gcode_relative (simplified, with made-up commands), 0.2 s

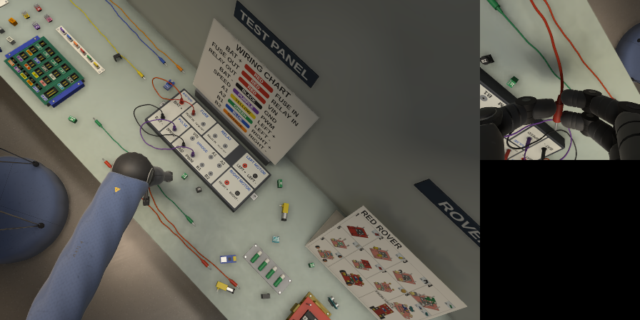R 665 -437 125, 10 19 -98, -87 49 0, 5, tips 0 -16 159, 15 10 160, -15 12 160. Base. Camera 618 -747 1277, 28 17 -94, 83 -53 15

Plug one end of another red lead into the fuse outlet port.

G91 G1 X0.0 Y44.2 Z38.6 A6.0 B2.8 C-15.2 S0.0
